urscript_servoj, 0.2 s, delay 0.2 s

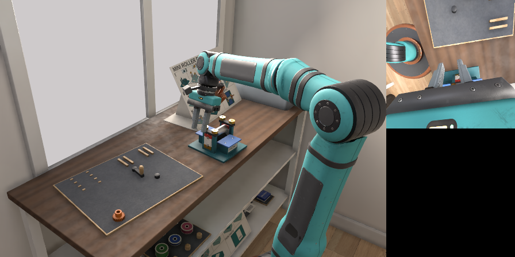R joints 38 -13 114 14 85 67, 437 -229 154, 7 26 -96, 96 -29 -1, 32. Camera 32 795 740, 34 -81 -47, -92 -39 2
servoj([0.6719, -0.2240, 1.9856, 0.2500, 1.4906, 1.1640])
rq_move(181)

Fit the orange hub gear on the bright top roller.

servoj([0.3303, -0.2878, 2.0464, 0.0860, 1.3879, 1.5237])
